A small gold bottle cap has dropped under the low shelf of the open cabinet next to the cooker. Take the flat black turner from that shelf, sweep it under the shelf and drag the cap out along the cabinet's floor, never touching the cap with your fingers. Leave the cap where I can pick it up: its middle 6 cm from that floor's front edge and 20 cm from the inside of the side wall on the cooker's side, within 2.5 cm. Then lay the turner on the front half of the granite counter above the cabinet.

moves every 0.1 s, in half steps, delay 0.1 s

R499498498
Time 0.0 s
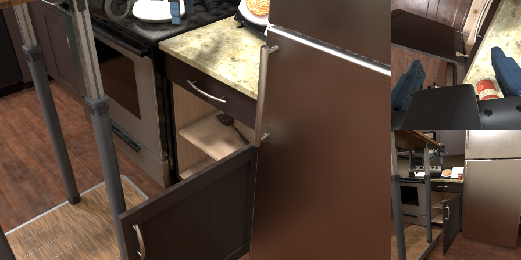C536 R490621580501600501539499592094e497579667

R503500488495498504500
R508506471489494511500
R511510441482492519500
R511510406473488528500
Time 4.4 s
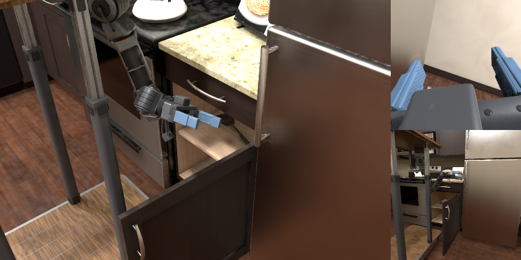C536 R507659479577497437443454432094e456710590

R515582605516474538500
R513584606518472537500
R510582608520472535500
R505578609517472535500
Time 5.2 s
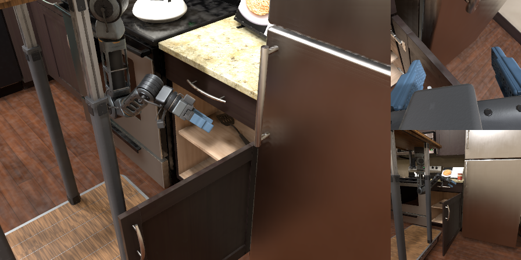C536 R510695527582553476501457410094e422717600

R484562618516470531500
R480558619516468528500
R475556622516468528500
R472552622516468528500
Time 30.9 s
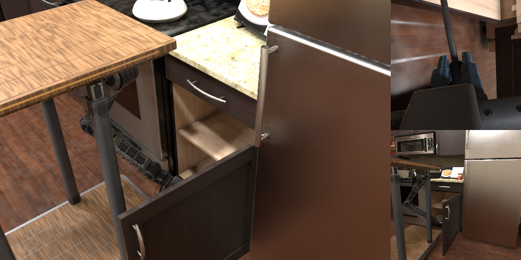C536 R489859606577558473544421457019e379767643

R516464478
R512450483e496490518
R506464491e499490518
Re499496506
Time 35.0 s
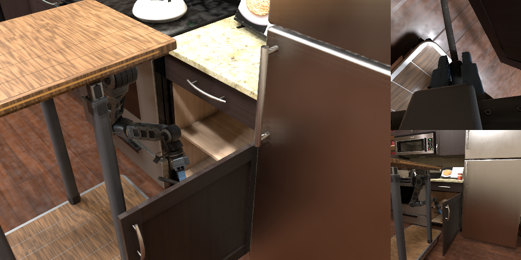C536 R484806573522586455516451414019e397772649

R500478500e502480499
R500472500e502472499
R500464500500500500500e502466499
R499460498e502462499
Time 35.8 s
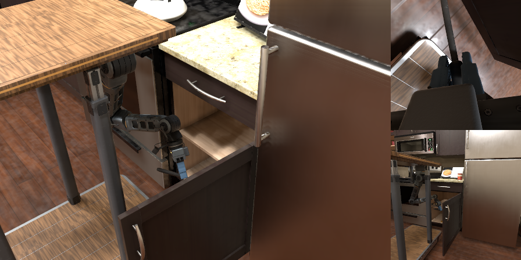C536 R484792573522586455516451414019e398760648

R499460498e500462500
R499460498e500462500
R499460498e500462500
R500458500e500460500
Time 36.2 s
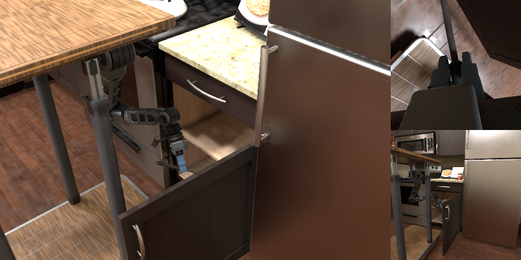C536 R484783573522586455516451414019e398752648

R500460500e500460500
R499458498e500460500
R499460498e500460500
R499456498e500460500
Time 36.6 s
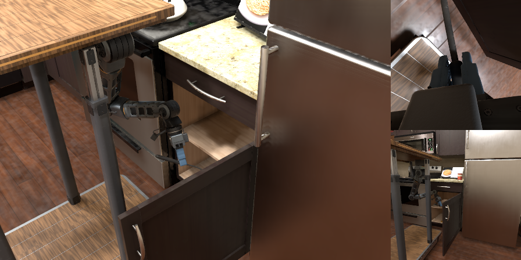C536 R484775573522586455516451414019e398743648

R499456498e500460500
R500458500e500460500
R500458500e500460500
R499460498e500460500
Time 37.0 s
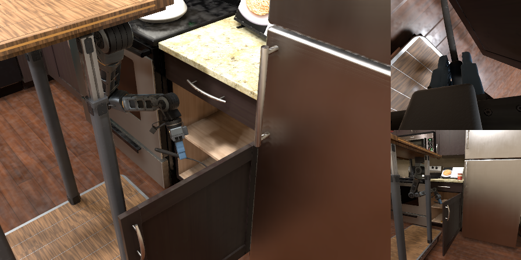C536 R484766573522586455516451414019e398734648

R499458498e500460500
R499458498e500460500
R500458500e500460500
R500458500e500460500
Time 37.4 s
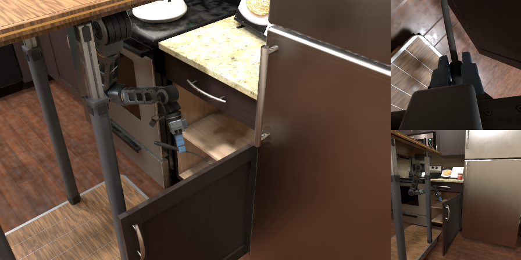C536 R484757573522586455516451414019e398725648

R499458498e500460500
R499460498e500460500
R499456498e500460500
R499456498e500460500
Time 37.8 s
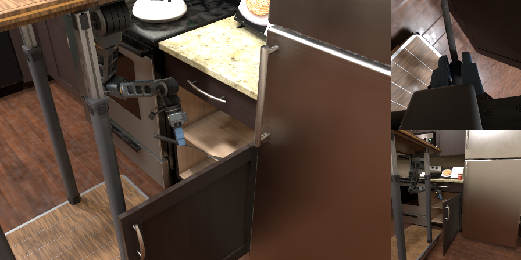C536 R484749573522586455516451414019e398717648

R499458498e500460500
R499456498e500460500
R500458500e500460500
R500458500e500460500
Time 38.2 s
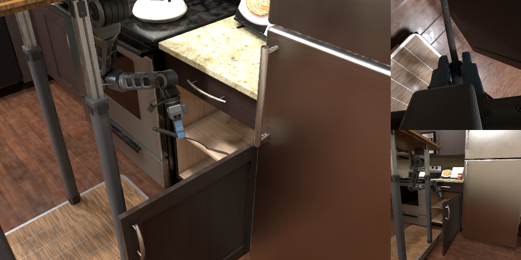C536 R484740573522586455516451414019e398708648

R499458498e500460500
R499456498e500460500
R499458498e500460500
R499460498e500460500
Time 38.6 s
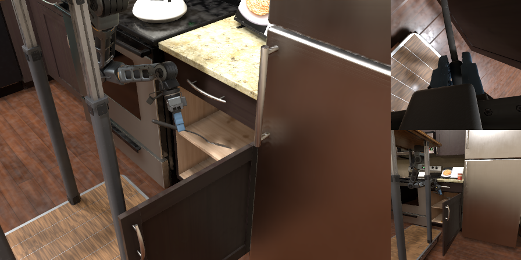C536 R484731573522586455516451414019e398699648

R499458498e500460500
R499458498e500460500
R499458498e500460500
R499458498e500460500
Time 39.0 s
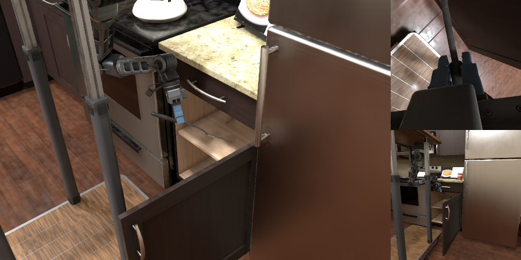C536 R484722573522586455516451414019e398690648

R499456498e500460500
R499458498e500460500
R500464500e498460501
R500470500e498458504
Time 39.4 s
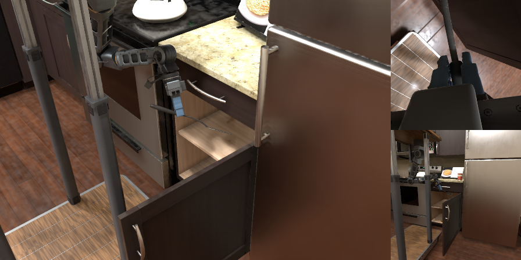C536 R484714572522586455516451414019e398682648

R499476498e500468503
R499482498e500482500
hold
hold
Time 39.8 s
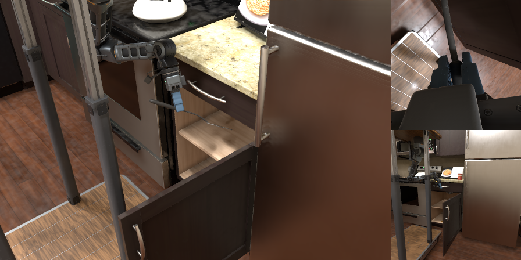C536 R484709573522586455516451414019e398675649

R499492498499502498500
R499480498495508496500
R499466498488516491500
R498450501482524486500
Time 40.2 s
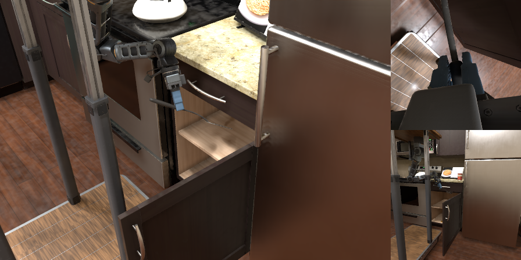C536 R484707573522585453514449415019e397675649

R499438506478532481500e495478536
R500432510477534480500e499476541
R500430513477534477500e499478538
R502424519478534474500e500478536
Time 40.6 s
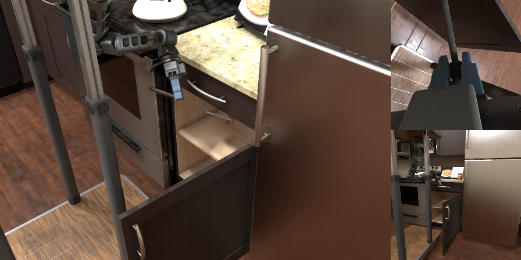C536 R484695574520574436488437423019e396670656

R507422530479532473500e502480532
R515420549484530469500e504480532
R525424566492526466500e509482531
R537438585506516468500e512482531
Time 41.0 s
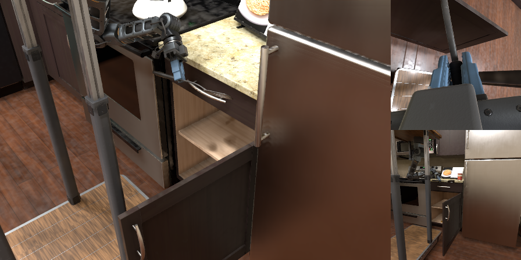C536 R486679582517560422457433439019e397666664

R547452598517504469500e512478531
R552468604528494474500e511476534
R556482606536488478500e515474536
R561496602540484480500e518474534
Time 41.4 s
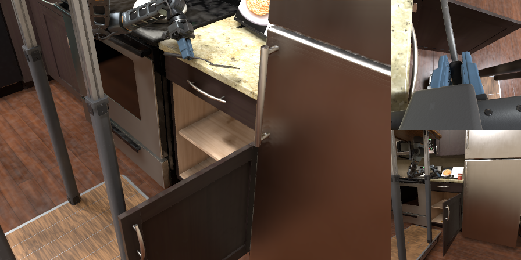C536 R495668603526564428440452436019e400661671

R565506599541482481500
R566516596542482483500
R564524590542482486500
R549520571533486490500
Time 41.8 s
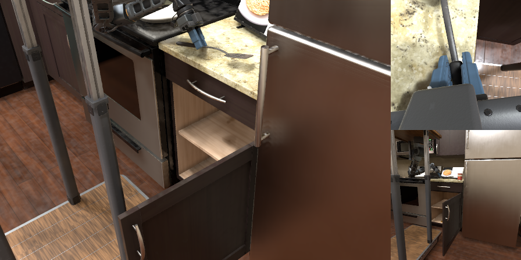C536 R508669624542578453443482419019e404656678

R531512544521490491500
R516506521
R505502506504496499500
hold
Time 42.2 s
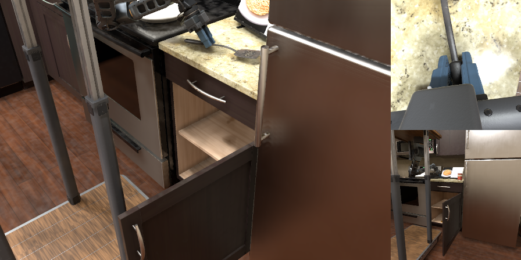C536 R516672636549582470449499414019e407655679

R498496497500500500500
hold
hold
hold
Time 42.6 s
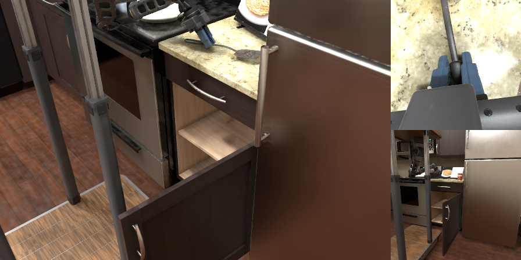C536 R516673636549582471449500414019e407655680

hold
hold
R498496497
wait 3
R500500497
R500504497
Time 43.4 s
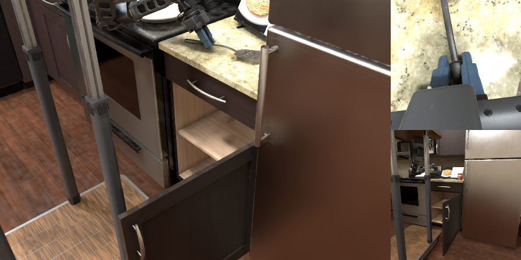C536 R516672636549582471449500414019e407655680

R499506498
R499508498
R499508498
R499508498
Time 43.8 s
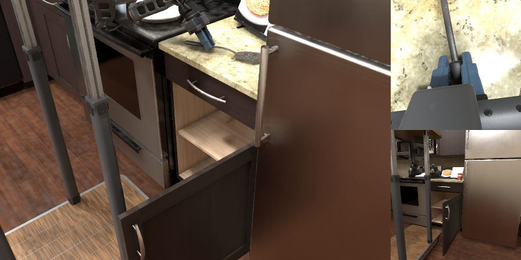C536 R516675635549582471449500414019e406656679

R499508498
R500508497
R499508498
R499508498
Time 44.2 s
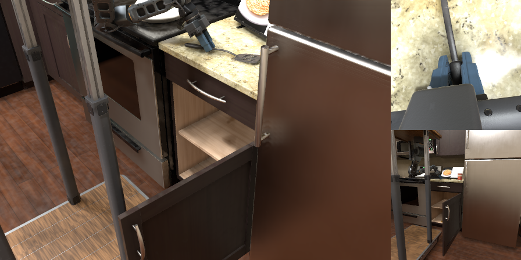C536 R516677635549582471449500414019e405657678

R499508498
R499496498
hold
hold
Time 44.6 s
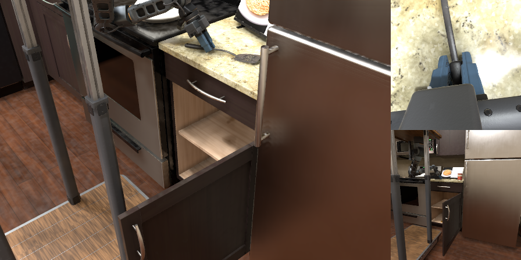C536 R516677636550582471449500414019e405657677

hold
hold
hold
R499498498500500500533
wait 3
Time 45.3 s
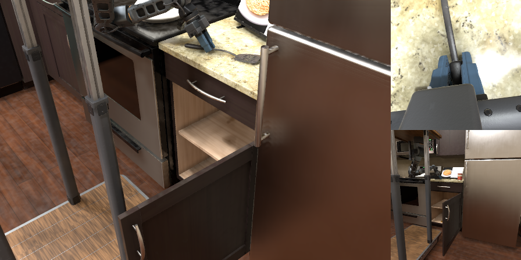C536 R516677635550582471449500414019e405657677

hold
hold
hold
hold
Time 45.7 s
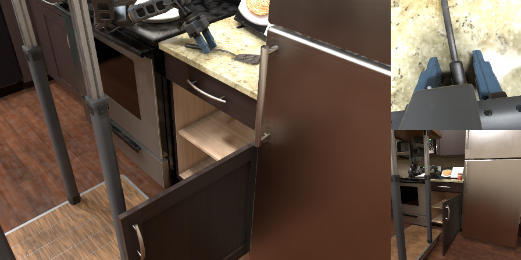C536 R516678635549582471449500414050e405657677

hold
hold
R499490498
R499480498
R499468498
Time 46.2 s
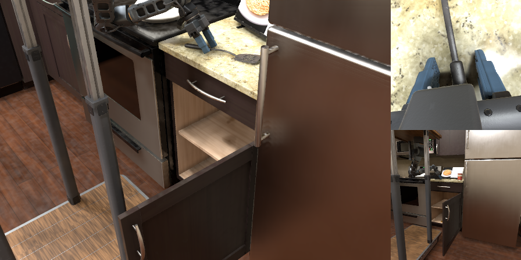C536 R516676635549582471449500414052e405657678

R500458497
R488454504498500494500
R467454516491500484500
R452452526485500477500
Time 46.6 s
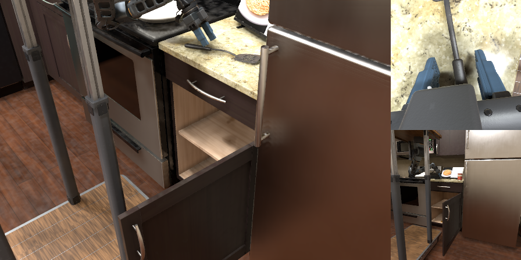C536 R514668637552580470450500414052e406655680

R446452529483500475500
R453458524487500477500
R465468517489500483500
R479478511493502490500
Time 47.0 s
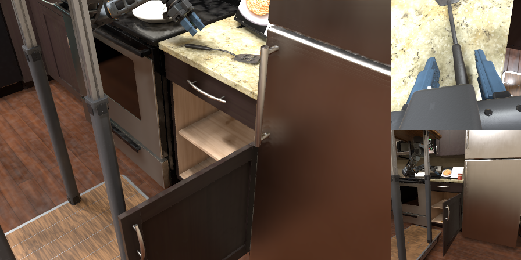C536 R503659643565566462450500413052e384654670

hold
hold
hold
hold
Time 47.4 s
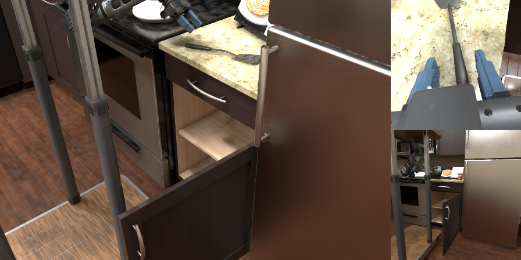C536 R501657644567563460449500414052e379654668

hold
hold
hold
hold
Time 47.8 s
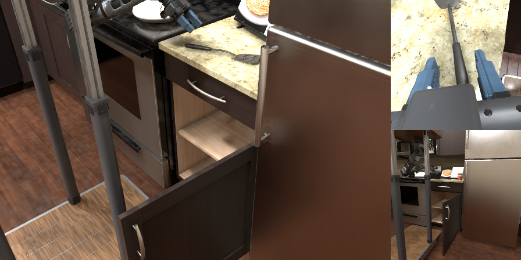C536 R501657644567563460449500414052e379654668

hold
hold
hold
hold
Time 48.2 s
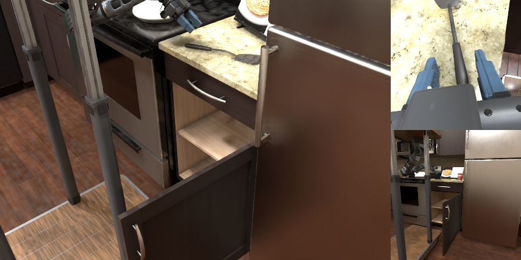C536 R501657644567563460449500414052e379654668

done
